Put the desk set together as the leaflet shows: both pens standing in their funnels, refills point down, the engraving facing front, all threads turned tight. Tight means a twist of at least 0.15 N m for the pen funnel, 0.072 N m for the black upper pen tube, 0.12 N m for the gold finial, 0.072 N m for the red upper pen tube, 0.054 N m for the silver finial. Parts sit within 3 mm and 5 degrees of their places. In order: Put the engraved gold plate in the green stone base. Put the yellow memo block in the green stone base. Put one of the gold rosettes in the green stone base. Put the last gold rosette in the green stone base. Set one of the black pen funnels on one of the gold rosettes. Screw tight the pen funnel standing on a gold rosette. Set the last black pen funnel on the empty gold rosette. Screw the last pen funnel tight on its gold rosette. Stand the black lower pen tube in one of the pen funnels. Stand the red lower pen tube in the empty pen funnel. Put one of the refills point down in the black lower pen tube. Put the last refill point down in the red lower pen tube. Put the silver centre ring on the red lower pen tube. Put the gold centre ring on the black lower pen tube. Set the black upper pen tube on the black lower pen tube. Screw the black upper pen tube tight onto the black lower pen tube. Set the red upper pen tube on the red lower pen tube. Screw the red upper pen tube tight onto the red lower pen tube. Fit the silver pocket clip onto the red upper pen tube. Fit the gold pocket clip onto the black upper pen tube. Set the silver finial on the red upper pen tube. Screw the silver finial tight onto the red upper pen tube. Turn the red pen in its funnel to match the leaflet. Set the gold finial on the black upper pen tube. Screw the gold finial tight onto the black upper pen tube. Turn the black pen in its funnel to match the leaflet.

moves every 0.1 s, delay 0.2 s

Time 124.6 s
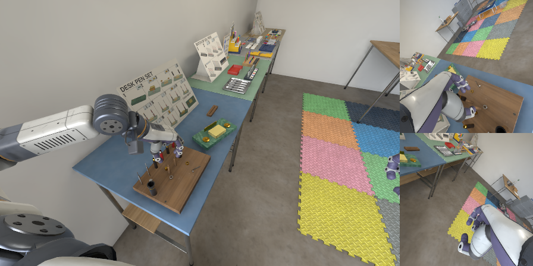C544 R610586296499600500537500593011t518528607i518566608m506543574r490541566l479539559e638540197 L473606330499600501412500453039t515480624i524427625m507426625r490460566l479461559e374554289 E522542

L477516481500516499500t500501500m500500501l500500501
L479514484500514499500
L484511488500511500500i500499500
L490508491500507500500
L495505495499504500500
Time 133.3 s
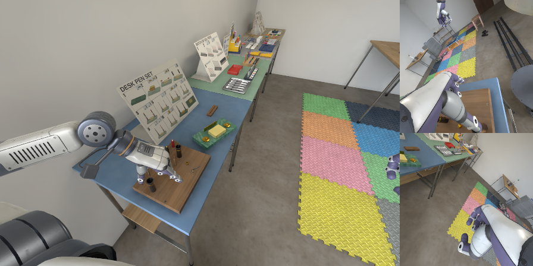C544 R610586296499600500537500593011t518528607i518566608m506543574r490540566l479539559e638540197 L470610313506600499400506499073t515513623i515394624m506456575r490459566l479461559e372569281 E522542

L483500505500494503500e497507485
L485500504500494503500e497504487
L487500503500495502500e497500488
L491500501500497502500
L495500501
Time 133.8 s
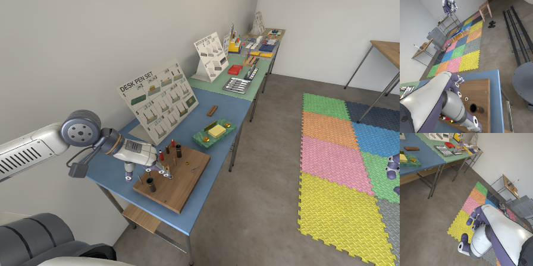C544 R610586296499600500537500593011t518528607i518566608m506543574r490540566l479539559e638540197 L461610316501600500401501487073t515513623i515394624m506456575r490459566l479461559e369573270 E522542

hold
hold
hold
B500500498
B500500488
B500500473
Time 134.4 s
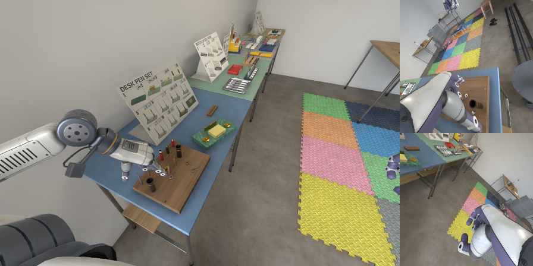C544 R610586296499600500537500593011t518528607i518566608m506543574r490540566l479539559e638540197 L459610316500600500401500486073t515513623i515394624m506456575r490459566l479461559e369574269 E522542

B500500458
B500500445
B500500436
B500500431
L499500500501499500500 B500500429
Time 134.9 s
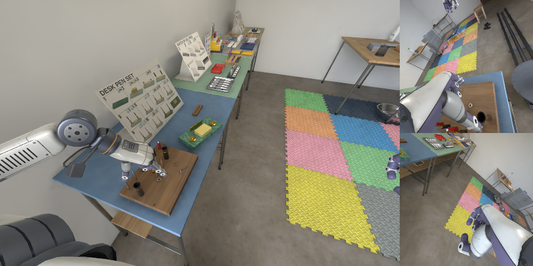C544 R610586296499600500537500593011t518528607i518566608m506543574r490540566l479539559e638540197 L459610316500600500401500486073t515513623i515394624m506456575r490459566l479461559e369574269 E522542

B500500431
L500500499500500500500 B500500437
B500500448
B500500460
B500500475
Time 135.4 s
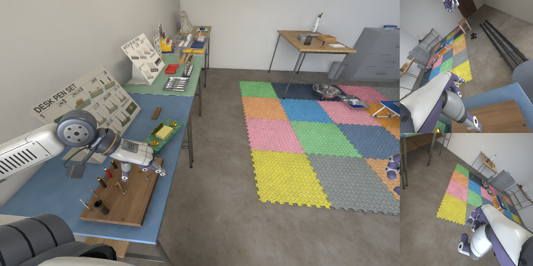C544 R610586296499600500537500593011t518528607i518566608m506543574r490540566l479539559e637541195 L459610316499600500401499485073t515513623i515394624m506456575r490459566l479461559e370574272 E522542

hold
hold
B500500500
E510501
E535502
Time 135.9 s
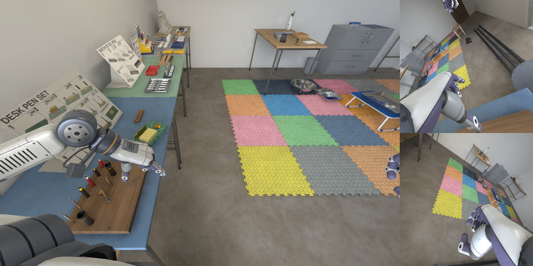C544 R610586296499600500537500593011t518528607i518566608m506543574r490541566l479539559e638540197 L459610316500600500401500485073t515513623i515394624m506456575r490459566l479461559e369574269 E522542

E567502
E591503
E596503
E578502
hold
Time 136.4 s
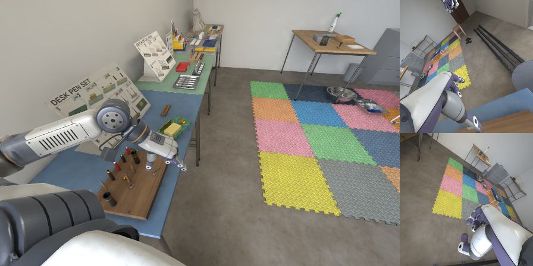C544 R625586263499600500561500579011t518528607i518566608m506543574r490540566l479539559e624540161 L486610324500600500401500513073t515513623i515394624m506456575r490459566l479461559e386574304 E538543

hold
hold
hold
hold
hold
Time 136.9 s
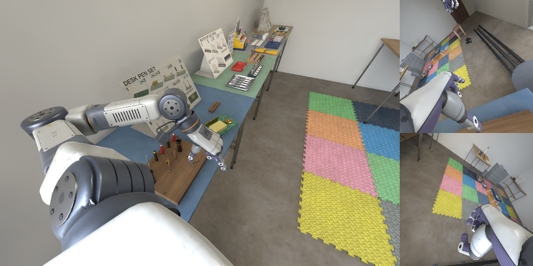C544 R630586236499600500577500564011t518528607i518566608m506543574r490540566l479539559e607540136 L507609326500600500406500534073t515513623i515394624m506456575r490459566l479461559e405574327 E551543

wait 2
Le503511499
Le506521498
Le507525497
Le507526496
Le510529496
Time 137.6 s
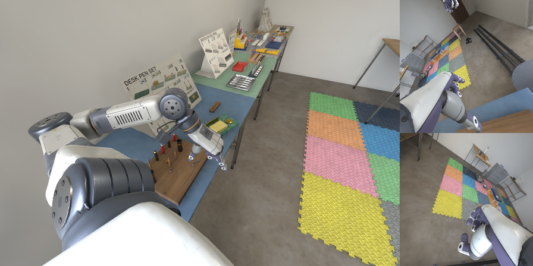C544 R630586235499600500577500564011t518528607i518566608m506543574r490540566l479539559e607540136 L507609326500600500406500534073t515513623i515394624m506456575r490459566l479461559e407581326 E551543

Le512531495
Le515532495
Le518533494
Le520533494
Le523533493
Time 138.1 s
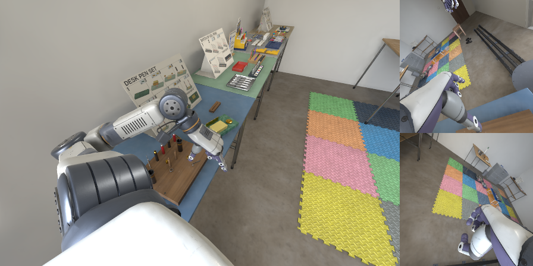C544 R630586235499600500577500564011t518528607i518566608m506543574r490540566l479539559e607540136 L507609326500600500406500534073t515513623i515394624m506456575r490459566l479461559e412594324 E551543

Le518524495
hold
L500500499
hold
L500500500
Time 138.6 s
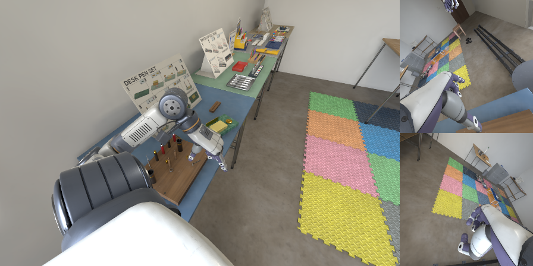C544 R630586235499600500577500564011t518528607i518566608m506543574r490540566l479539559e607540136 L507609326500600500406500534073t515513623i515394624m506456575r490459566l479461559e421607321 E551543

hold
L502496504
L503490509500498500500
L507493522500495500500
L513501535500493500500
L516507544500491500500
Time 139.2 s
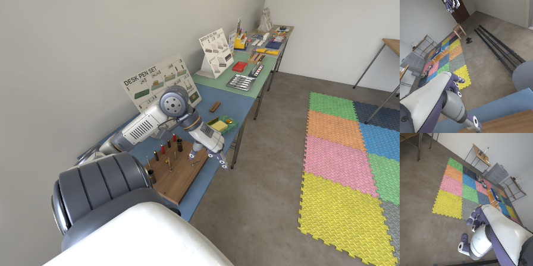C544 R630586235499600500577500564011t518528607i518566608m506543574r490540566l479539559e607540136 L508607328500600500405500532073t515513623i515394624m506456575r490459566l479461559e422605325 E551543

L517508549500490500500
L518508550500490500500e514493516
L518508551501489499500
L518508551501489499500
L518508550501489500500
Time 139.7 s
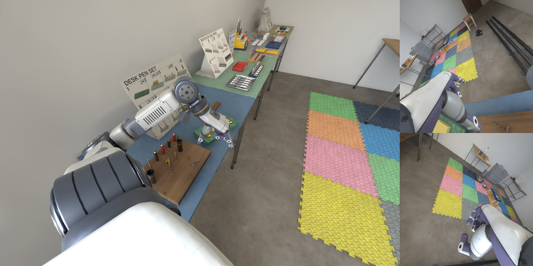C544 R630586235500600500577500564011t518528607i518566608m506543574r490540566l479539559e607540136 L517610353499600499401499515073t515513623i515394624m506456575r490459566l479461559e428600334 E551543

L519508551501489500500
L519508550501490499500
L519508550501490499500
L519508550501489499500
L518508550501489500500
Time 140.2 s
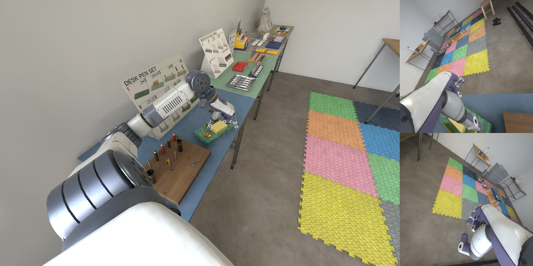C544 R630586235499600500577500564011t518528607i518566608m506543574r490540566l479539559e607540136 L526615381500600499400500495073t515513623i515394624m506456575r490459566l479461559e441598342 E551543

L518509549501490500500
L517507544501491500500
L515506537501492500500
L511504528501494500500
L508503520502496499500
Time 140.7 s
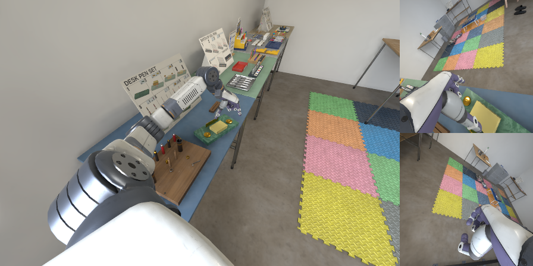C544 R630586235499600500577500564011t518528607i518566608m506543574r490540566l479539559e607540136 L535619406500600499403499477073t515513623i515394624m506456575r490459566l479461559e459595348 E551543

L505502511501497499500
hold
hold
hold
hold
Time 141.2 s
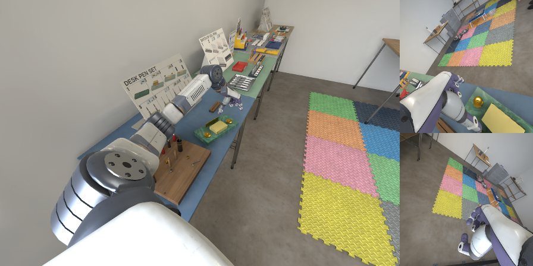C544 R630586235499600500577500564011t518528607i518566608m506543574r490540566l479539559e607540136 L538620413500600500404500471073t515513623i515394624m506456575r490459566l479461559e464594349 E551543

hold
hold
L500498496500496500500
L500495491500492500500
L500493486500488500500
L501491483500485500500
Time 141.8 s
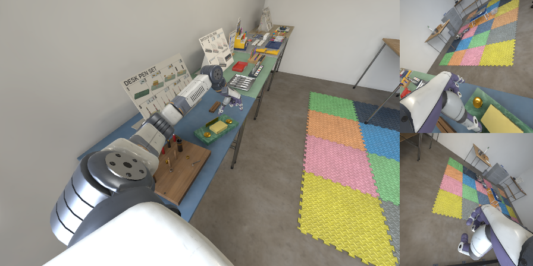C544 R630586235499600500577500564011t518528607i518566608m506543574r490540566l479539559e607540136 L538619412500600500406500466073t515513623i515394624m506456575r490459566l479461559e462595348 E551543

L501490481500483500500
L501490479500482501500
L501490479500481501500
L501490479499481500500e499507496
L501490480499481500500
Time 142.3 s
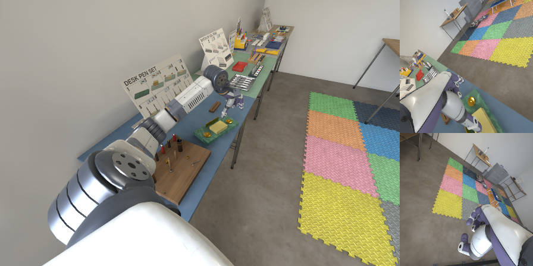C544 R630586235499600500577500564011t518528607i518566608m506543574r490540566l479539559e607540136 L538614401500600501421500438073t515513623i515394624m506456575r490459566l479461559e456598346 E551543

L502490479499482500500
L502489479500482500500
L501490479500482500500
L501490480500481501500
L501489480499481501500
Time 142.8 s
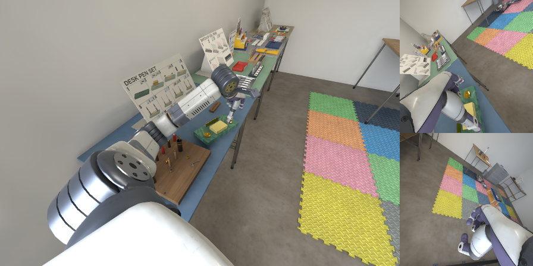C544 R630586235499600500577500564011t518528607i518566608m506543574r490540566l479539559e607540136 L539608390500600501447501415073t515513623i515394624m506456575r490459566l479461559e458601345 E551543

L502490479499482500500
L502490479500482500500
L501490479500482501500
L503489480499483501500e509480512
L504489481499484500500e491450527
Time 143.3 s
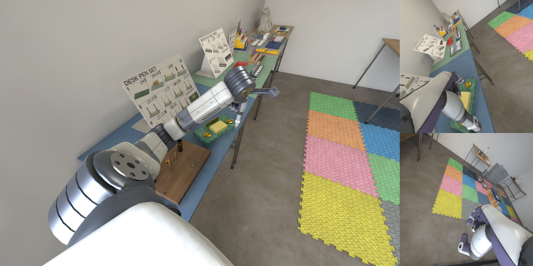C544 R630586235499600500577500564011t518528607i518566608m506543574r490540566l479539559e607540136 L539603379500600501480501402073t515513623i515394624m506456575r490459566l479461559e467603345 E551543

L501490483500484500500e483432531
L499492483499484501500e490430525
L499492483498484500500e498435517
L499492485499486500500e503446510
L499494488499489500500e505459505
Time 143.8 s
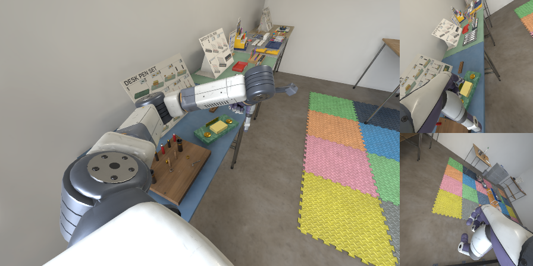C544 R630586235500600500577500564011t518528607i518566608m506543574r490540566l479539559e607540136 L541598370500600501507501400073t515513623i515394624m506456575r490459566l479461559e464578355 E551543

L499496493499492500500e506474502
L500498497e502489501
hold
hold
hold
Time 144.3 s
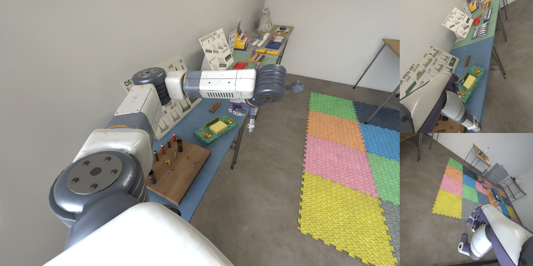C544 R630586235499600500577500564011t518528607i518566608m506543574r490540566l479539559e607540136 L540596365500600500522500402073t515513623i515394624m506456575r490459566l479461559e466560358 E551543

L500500500 B500500504
B500500517
B500500534
B500500549
B500500560
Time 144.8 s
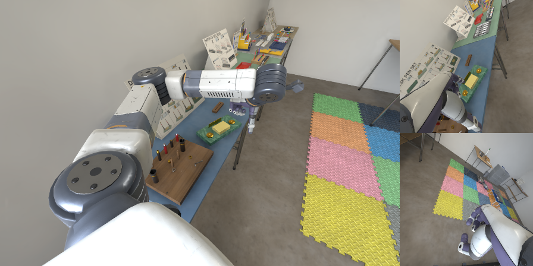C544 R630586236499600500577500564011t518528607i518566608m506543574r490540566l479539559e606540135 L540596365500600500522500402073t515513623i515394624m506456575r490459566l479461559e467560359 E551543

B500500565
B500500563
B500500557
B500500546
B500500530
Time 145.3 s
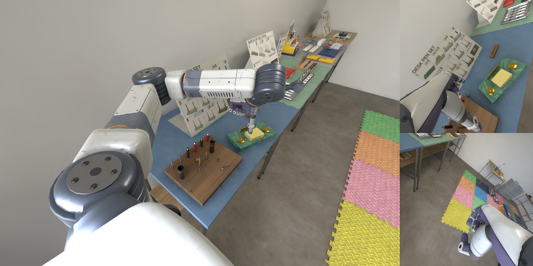C544 R630586235499600500577501564011t518528607i518566608m506543574r490540566l479539559e607540136 L540596365500600500522500402073t515513623i515394624m506456575r490459566l479461559e466560358 E551543

hold
hold
hold
hold
hold
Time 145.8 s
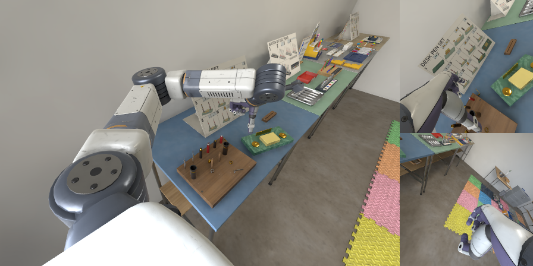C544 R630586235499600500577500564011t518528607i518566608m506543574r490540566l479539559e607540136 L540596365500600500521500402073t515513623i515394624m506456575r490459566l479461559e465560358 E551543

hold
hold
Li502500500m499499511
Li505500500m498489532
Li507499500m499461547
Li506498499m501441538
